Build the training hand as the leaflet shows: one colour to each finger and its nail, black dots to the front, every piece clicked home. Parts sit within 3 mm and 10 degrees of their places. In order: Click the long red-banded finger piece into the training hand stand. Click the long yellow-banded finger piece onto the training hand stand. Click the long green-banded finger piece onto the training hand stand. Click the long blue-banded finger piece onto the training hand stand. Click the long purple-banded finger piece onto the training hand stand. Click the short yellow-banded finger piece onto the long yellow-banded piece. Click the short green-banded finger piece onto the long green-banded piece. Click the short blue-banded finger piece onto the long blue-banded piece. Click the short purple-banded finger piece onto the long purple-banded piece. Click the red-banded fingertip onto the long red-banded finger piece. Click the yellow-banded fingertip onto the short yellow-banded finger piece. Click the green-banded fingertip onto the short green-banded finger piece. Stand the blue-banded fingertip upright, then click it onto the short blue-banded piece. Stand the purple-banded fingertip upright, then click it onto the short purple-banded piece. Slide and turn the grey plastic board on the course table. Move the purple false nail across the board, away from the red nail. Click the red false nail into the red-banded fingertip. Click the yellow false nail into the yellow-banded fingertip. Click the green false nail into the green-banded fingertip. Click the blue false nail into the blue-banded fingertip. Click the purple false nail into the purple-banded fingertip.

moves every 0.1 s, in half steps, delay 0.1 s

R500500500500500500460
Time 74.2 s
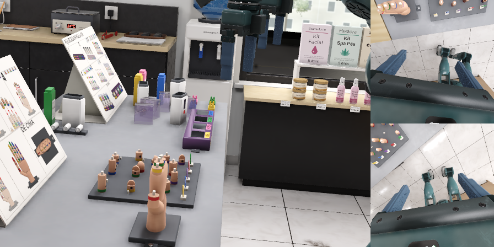C516 R559550616499600500545500589110e612508667 L531556535500600500545500590110e574507474

R507500512500496500460 L498490505
R518502533500490500460 L493474513
R532502558500480500460 L493474516
R542502577500472500460 L496486509
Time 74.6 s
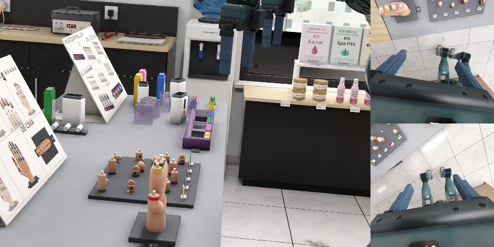C516 R562550622499600500538500593081e616510673 L530553537500600500545500590110e573504476

R547504590499460498460e561520569
R553504596499452498460
R556502602500446500467
R556504602500442500500e576530559
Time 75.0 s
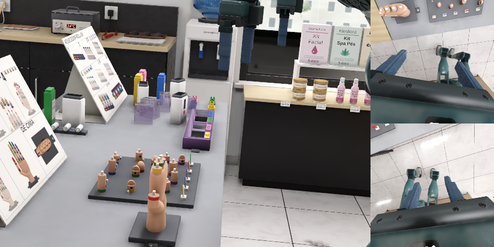C516 R571551640499600499510501599049e626514685 L529552537500600500545499590110e573504477

R554504603501440497500e582518549
R554504603501438497500e582518542
R556504602500440500500e585518533
R556504602500444500500e583520527
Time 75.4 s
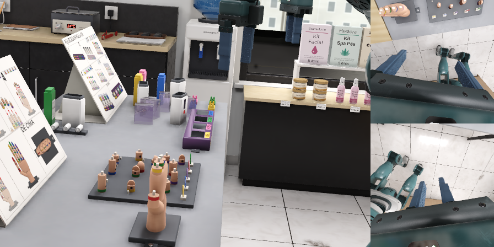C516 R583551662500600499466501594030e644519696 L529552537500600500545499590110e573504477

R553502596502452499500e571522521
R545502587502462499500e559524516
R536502569502472499500
R527502554500482500500
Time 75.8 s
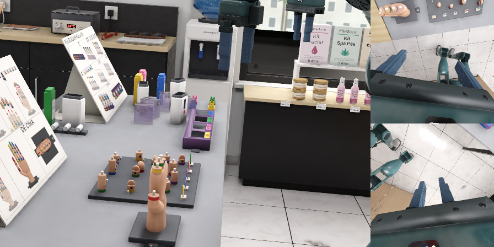C516 R593552682500600500438500579030e660524701 L529552537500600500545500590110e573504477

R516502530500490500500
R507500512
hold
hold
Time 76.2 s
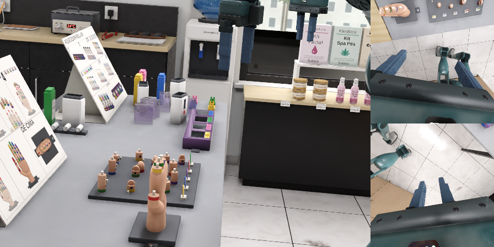C516 R596552688500600500433500574030e664527702 L529552537500600500545500590110e573504477

hold
B501502504
B504506513
R499500498 B508512526
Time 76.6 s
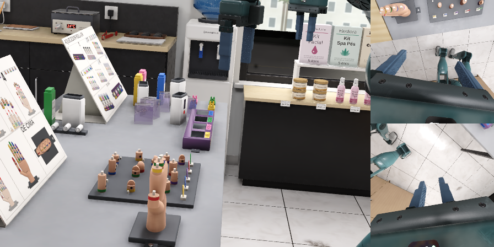C516 R595552687500600500433500574030e664527702 L529552536500600500544500590110e573504476

B512518539
B515524550
L499502498 B517529559
B519533567
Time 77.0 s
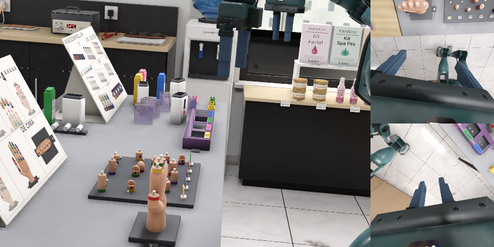C516 R572552674500600500424500565030e642527698 L526552516500600500532500595110e577504464

B520535573
B521536576
B521537577
B520536575
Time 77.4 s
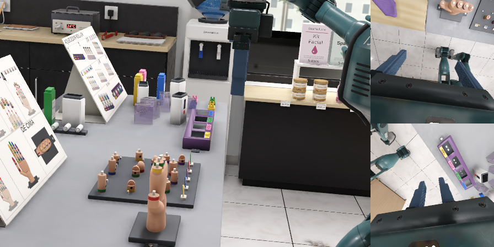C516 R538552644500600500412500547030e602527683 L527552480500600501511499599110e587504440

B520535572
B518531566
B516527557
B513522547
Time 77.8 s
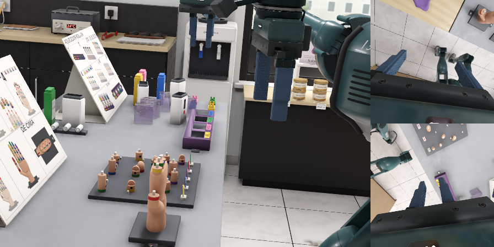C516 R512552608500600500404500528030e565527660 L535552446500600501490499600110e603504419

B510517535
B507511523
B503504511
hold
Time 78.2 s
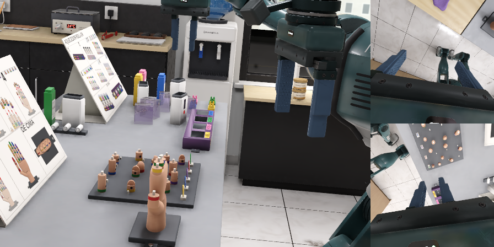C516 R503552591500600500402500518030e548527645 L541552431500600501481499598110e613504410

hold
hold
hold
hold
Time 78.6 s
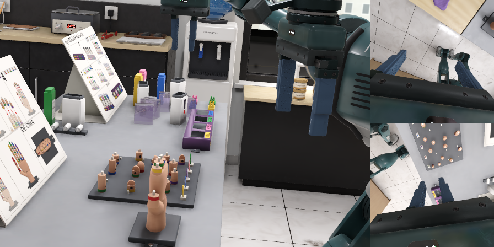C516 R503552592500600500402500518030e548527645 L541552432500600500481500598110e613504410

hold
R500522496
R498550488
R498584483
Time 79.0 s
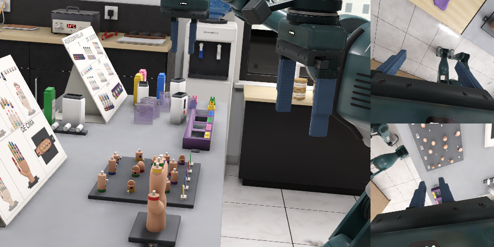C516 R503555591500600500402500518030e548527645 L541552432500600500481500598110e613504410

R497608481
R496622480500502500500
R497626479e495532503
R497628479e489532497
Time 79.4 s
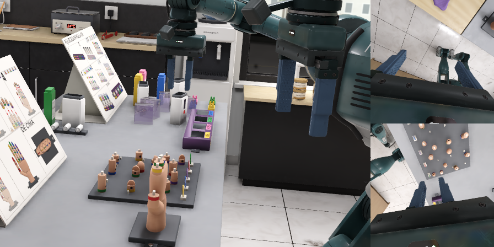C516 R502579586500600500402500519030e547534646 L541552432500600500481500598110e613504410

R497626479e484534491
R498620480500502500500e483532489
R498606483e482530487
R499580489e488522491
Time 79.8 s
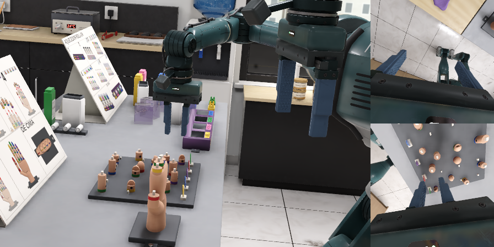C516 R501605582501600500402500520030e543541644 L541552432500600500481500598110e613504410

R499560494
R498530496
R499508498
hold
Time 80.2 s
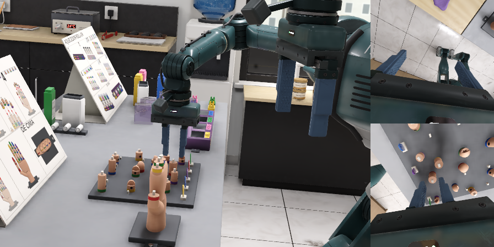C516 R501615580500600500402500520030e541545642 L541552432500600500481500598110e613504410

hold
R501514502
R501528502500502500500
R501538502
R500538500
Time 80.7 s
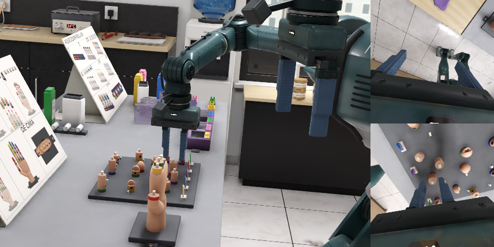C516 R501618581500600500402500521030e541546642 L541552432500600500481500598110e613504410

R500534500
R500526500
R500516500
R500506500
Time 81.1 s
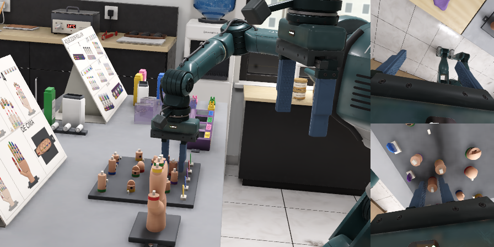C516 R501626581500600500402500521030e540549641 L541552432500600500481500598110e613504410

hold
hold
R500500500500500500471
hold
hold
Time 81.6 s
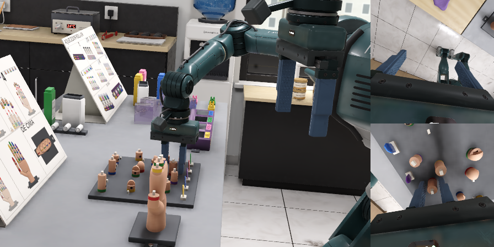C516 R501626581500600500402500521026e540549641 L541552432500600500481500598110e613504410

hold
R500484500
R500458500
R499428489
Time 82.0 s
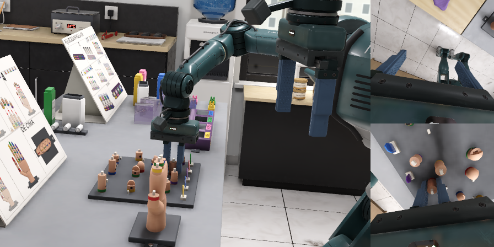C516 R501625581500600500402500521019e540549641 L541552432500600500481500598110e613504410

R496406472
R493402449500498500500e477458474
R491408425500496500500
R487420407500496500500
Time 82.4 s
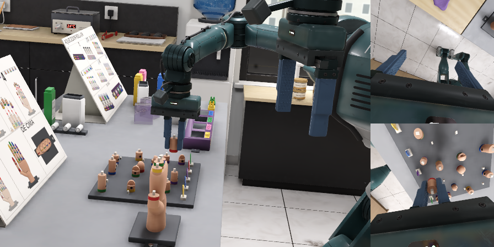C516 R500607575500600500402500521019e539543640 L541552432500600500481500598110e613504410

R488434395500494500500
R487442389500494500500
R487450384500494500500e453470402
R485458381e460468394
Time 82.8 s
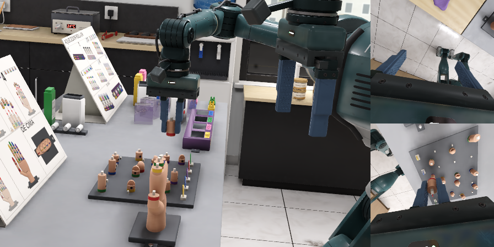C516 R498592554500600500401500517019e528536623 L541552432500600500481500598110e613504410

R486464380498496501500
R486470380498494501500
R485474378498494501500
R486480375500494500500
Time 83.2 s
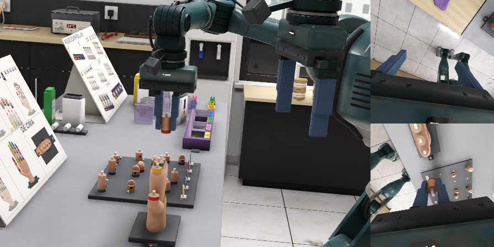C516 R496584528500600500401500513019e521531599 L541552432500600500481500598110e613504410

R486488375501496502500e505494367
R485498381499496503500e515500373
R485508394e521510381
R490524423
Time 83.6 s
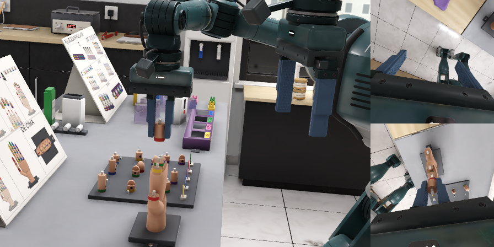C516 R493581499501600501400501509019e523531565 L541552431500600500481500598110e613504410

R494538460
R494536489
hold
hold
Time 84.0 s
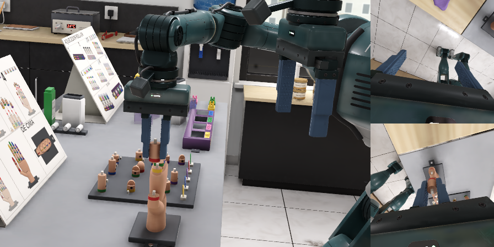C516 R492587491500600500400500509019e524535559 L541552432500600500481500598110e613504410

R500500500
hold
R501510502
R503524501
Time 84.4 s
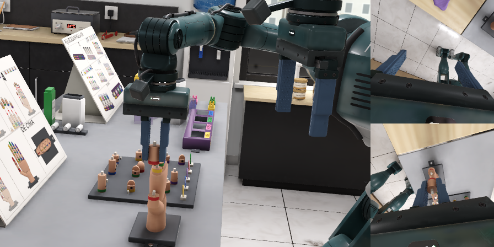C516 R492588491500600500400500509019e524535559 L541552432500600500481500598110e613504410

R503534501
R503538501
R504536503
R501534502
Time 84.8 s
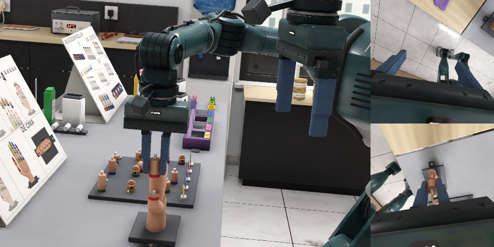C516 R493595491500600500400500509019e523538560 L541552432500600500481500598110e613504410

R500528500
R502522499
R502514499
R500512500
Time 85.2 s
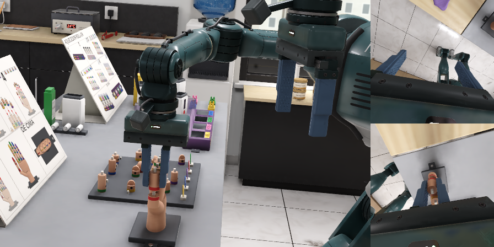C516 R493600491500600500400500509019e523542560 L541552432500600500481500598110e613504410

R500512500
R500516500
R500520500
R500518500e500502496
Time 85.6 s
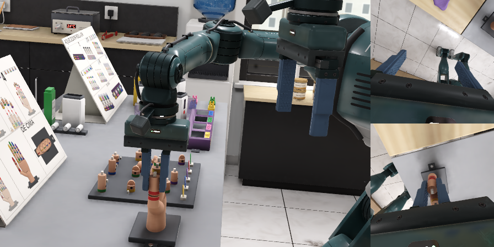C516 R493603491500600500400500509019e523543560 L541552432500600500481500598110e613504410

R500516500
hold
R500514500
R500510500
R500504500
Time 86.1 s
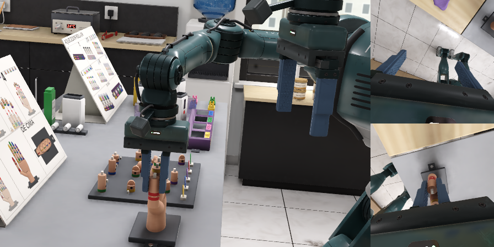C516 R493603491499600500400499509019e523542560 L541552432500600500481500598110e613504410

R500500500
R500498500
hold
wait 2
R500498500500500500512
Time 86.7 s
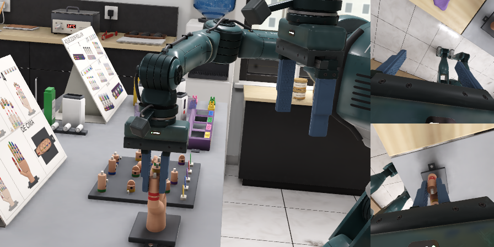C516 R493603491500600500400500509019e523542560 L541552432500600500481500598110e613504410

hold
hold
hold
R500494500
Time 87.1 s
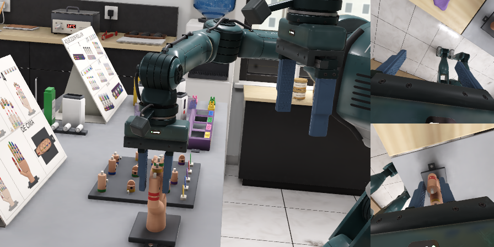C516 R493603491499600500400499509031e523542560 L541552432500600500481500598110e613504410

R500470500
R500442504
R500424525
R500424550
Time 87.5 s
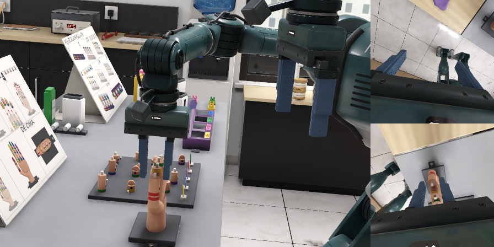C516 R493594492499600500400499509031e523539561 L541552432500600500481500598110e613504410

R502452586e484464591
R504488614e484480621
R503516626501498497500e491496628
R503528626
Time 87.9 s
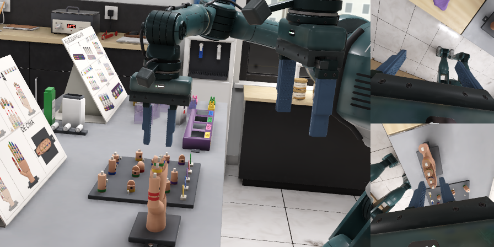C516 R493587515499600500400499509031e519532586 L541552432500600501481499598110e613504410

R502536624501498497500
R504542623500498500500
R504548623500496500500e526518609
R505550621
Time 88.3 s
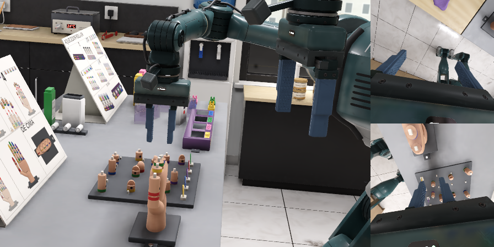C516 R493594538499600499400499507031e521535605 L541552432500600501481499598110e613504410

R503552617502498499500
R504556612
R503556601501498497500
R503554585
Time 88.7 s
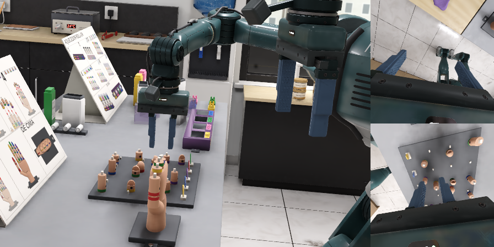C516 R493605562499600500400499506031e529541626 L541552432500600501481499598110e613504410

R501550561
R500542534
R500524516
R500508504
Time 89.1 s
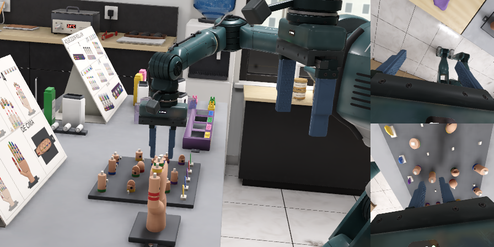C516 R494615574500600500400500505031e535546635 L541552432500600501481500598110e613504410

hold
hold
R501514497500502500496e499496498
R501528497
R502538499501502502500
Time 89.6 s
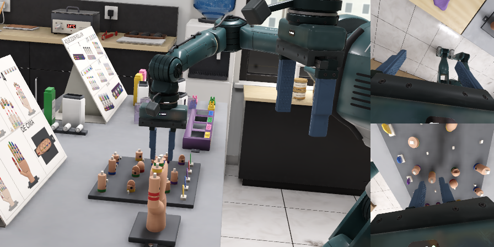C516 R494617574500600500400500506027e535546635 L541552432500600500481500598110e613504410

R502540499
R502536499
R500526500
R500514500
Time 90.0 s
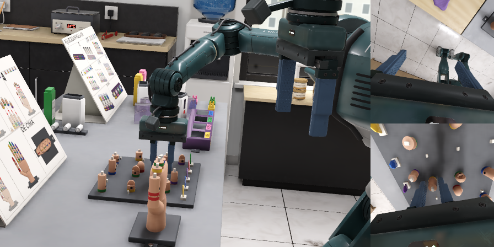C516 R494625573500600500400500507027e534549634 L541552432500600500481500598110e613504410

R500504500
hold
hold
R500500500500500500473
hold
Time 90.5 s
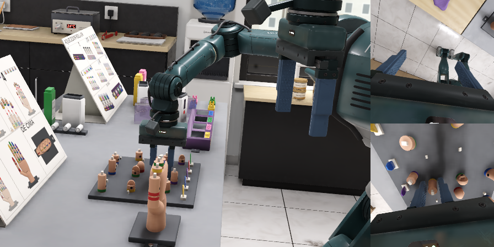C516 R494626573499600500400499506027e534550634 L541552432500600500481500598110e613504410

hold
hold
R500484500
R499456498
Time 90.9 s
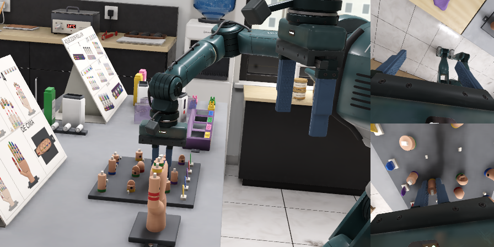C516 R494626573500600500400500506017e534549634 L541552432500600500481500598110e613504410

R497432479
R500420445
R498420414e462466443
R496426397e457460426
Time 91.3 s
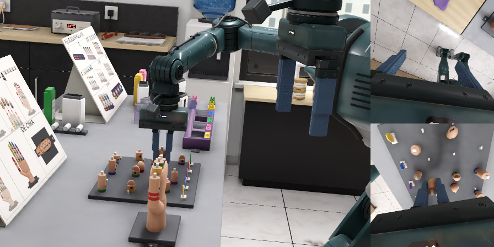C516 R494614568499600500400499507017e532545632 L541552432500600500481500598110e613504410

R497432390500502500500
R499434386
R498438385
R496442381
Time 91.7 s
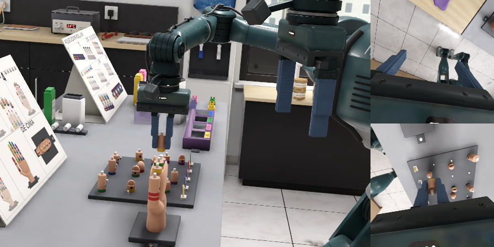C516 R494599545500600501400499507017e524538614 L541552432500600500481500598110e613504410

R495446379e481470390
R498450380498502501500e489468385
R499456382
R497466390
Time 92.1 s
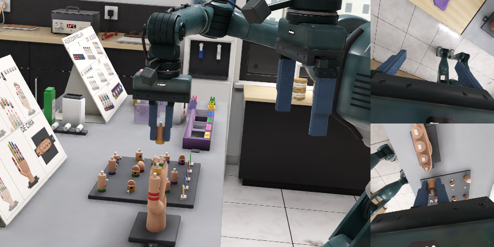C516 R494587520500600500400500508017e519532590 L541552432500600500481500598110e613504410

R498482410
R500504438
R500512466
R497508486
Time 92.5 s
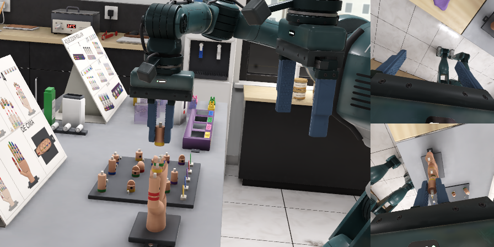C516 R494583500500600500400500508017e521532571 L541552431500600500481500598110e613504410

R498502496500500500500
hold
hold
hold
R499510503500502500500
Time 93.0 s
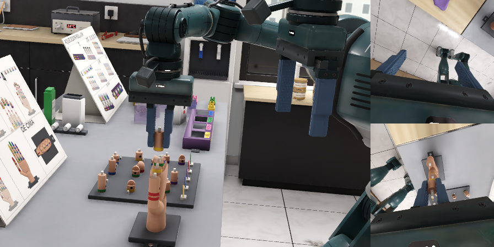C516 R494584499500600500400500508017e521532569 L541552432500600500481500598110e613504410

R499520503
R499524503500502500500
R500522500500502500500
R500518500
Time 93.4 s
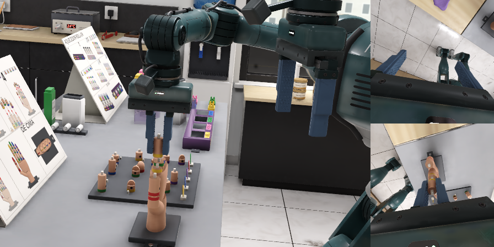C516 R494588499500600500400500510017e521534569 L541552432500600500481500598110e613504410

R500516500
R500512500
R500512500
R500512500e500500500
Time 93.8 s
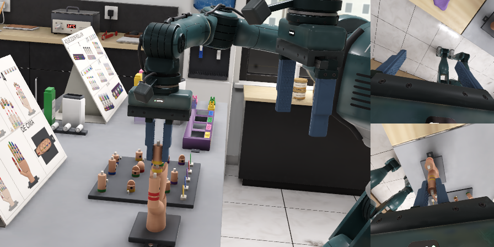C516 R493591499500600500401500510017e521536569 L541552432500600500481500598110e613504410

R500518500
R500522500
R501526502
R501516502
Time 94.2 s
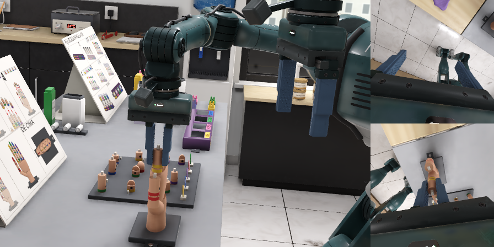C516 R494592499500600500400500510017e521536569 L541552432500600500481500598110e613504410

hold
R501512502
R501506502
R501502502
R501498502
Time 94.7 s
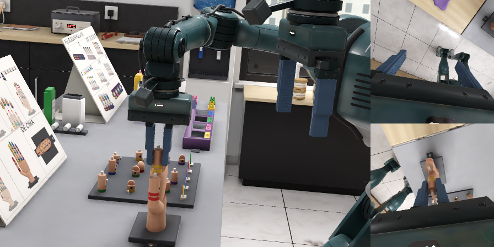C516 R494592499500600500400500510017e521536569 L541552432500600500481500598110e613504410

R501496502
hold
hold
R500500500
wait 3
R501500502500500500511
